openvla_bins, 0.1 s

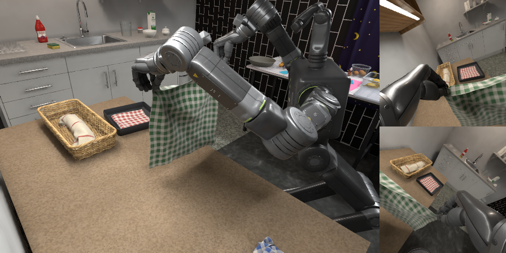R 112 -217 888, -11 88 47, -76 -38 53, 0, tips 15 40 125, 23 52 126, 4 51 126, -12 47 122, -28 49 109. L -105 -122 707, -12 57 81, 73 61 -31, 0, tips 13 -40 125, 21 -51 126, 4 -49 126, -12 -47 121, -28 -49 109. Base. Camera 603, 4 -87 -50

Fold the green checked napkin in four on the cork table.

127 131 130 127 129 128 0 128 128 128 128 128 128 128 128 128 128 128 128 128 128 128 127 131 131 128 128 128 1 128 128 128 128 128 128 128 128 128 128 128 128 128 128 128 128 128 128
